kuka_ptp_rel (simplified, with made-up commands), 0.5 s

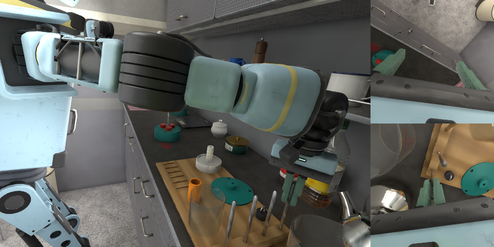R joints 103 80 -101 59 95 -81 -34, 384 -712 126, 0 0 -100, -22 98 0, 7. L joints 117 48 -83 131 -70 97 -95, 310 179 288, 0 0 -100, 0 100 0, 110. Torso joints 499. Base. Camera -44 -810 402, 64 70 -32, 75 -66 8

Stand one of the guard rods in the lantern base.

R: PTP_REL {A1 8.59, A2 0.99, A3 7.43, A4 10.69, A5 -5.75, A6 -14.66, A7 9.95}
R: GRIP(0.0)
L: PTP_REL {A1 -0.01, A2 -0.04, A3 -0.02, A4 -0.06, A5 -0.02, A6 0.01, A7 -0.02}
